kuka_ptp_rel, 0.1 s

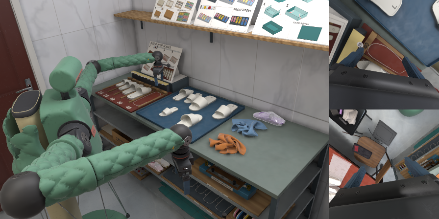R joints 22 114 -16 125 113 -83 26, 491 -552 275, 0 0 -100, 0 100 0, 110. L joints 92 83 -87 96 -89 95 -21, 667 701 155, -1 0 -100, -56 -83 0, 110. Torso joints 591. Base. Camera 296 -1325 1043, 17 86 -49, 97 -23 -8

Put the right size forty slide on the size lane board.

R: PTP_REL {A1 0.06, A2 0.03, A3 -0.06, A4 0.03, A5 0.02, A6 0.02, A7 -0.01}
L: PTP_REL {A1 -0.34, A2 -2.02, A3 0.40, A4 -0.48, A5 -0.15, A6 -0.01, A7 -6.58}
